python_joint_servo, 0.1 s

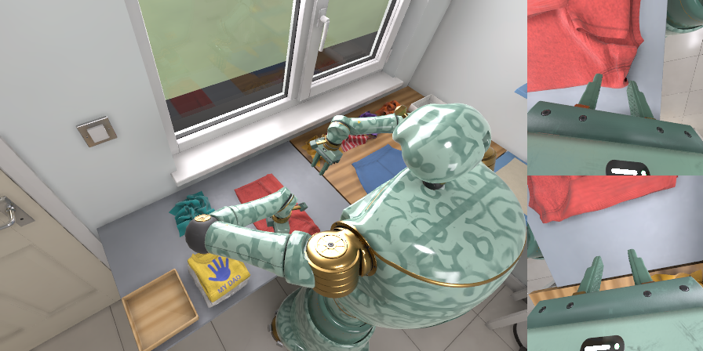R joints 66 43 -81 102 -129 84 123, 440 -149 145, 0 26 -97, 100 -1 0, 41. L joints 74 38 -110 120 -147 87 130, 313 145 90, -1 1 -100, -91 42 1, 41. Torso joints 385. Base. Camera -31 490 1049, 49 -37 -79, -55 -83 5
right.servo_j([1.151, 0.750, -1.415, 1.788, -2.256, 1.470, 2.153])
right.gripper.move(0.041)
left.servo_j([1.288, 0.663, -1.913, 2.102, -2.566, 1.510, 2.270])
left.gripper.move(0.041)
torso.move(0.385)
base.move(0.000, 0.000, 0.000)

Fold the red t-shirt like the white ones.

right.servo_j([1.152, 0.748, -1.415, 1.788, -2.257, 1.471, 2.154])
left.servo_j([1.284, 0.645, -1.909, 2.093, -2.567, 1.516, 2.277])
base.move(0.000, 0.003, 0.004)
